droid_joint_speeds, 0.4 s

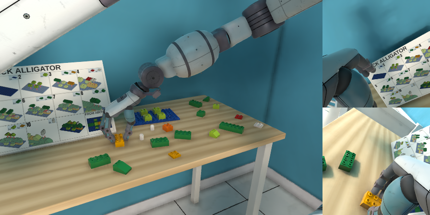R joints 75 18 -106 83 70 -26 -1, 601 164 770, 1 4 -100, 29 96 4, 27, tips 21 33 154, 30 81 155, 6 81 155. L joints 33 53 -3 112 50 -89 20, 637 451 1133, 0 0 -100, -100 0 0, 119, tips 21 14 152, 30 -130 154, 6 -130 154. Torso joints 561. Base. Camera -151 461 1199, 78 -50 -37, -53 -85 1

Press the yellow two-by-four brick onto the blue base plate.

[0.02, 0.03, 0.03, 0.07, -0.07, -0.05, 0.10, 0.91, 0.007, 0.063, -0.022, -0.002, -0.039, -0.015, 0.001, -0.016, -0.008, 0.00, 0.00, 0.00, 0.00, 0.00, 0.00, 0.00, 0.00, 0.000, 0.000, 0.000, 0.000, 0.000, 0.000, 0.000, 0.000, 0.000, 0.000, 0.000, 0.000, 0.000]
